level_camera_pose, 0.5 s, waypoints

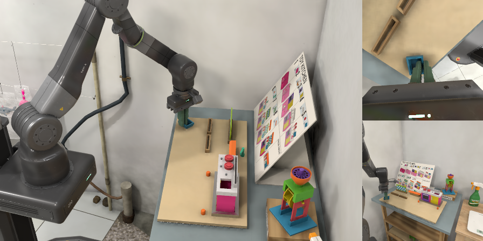R 10 1053 1459, 0 100 0, -77 0 -64, 5. Base. Camera 1090, 0 58 81, 100 0 0
R502763615500600500423500436005 B500500500

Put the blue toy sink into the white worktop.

R503749614500600500424500435000 B499499500
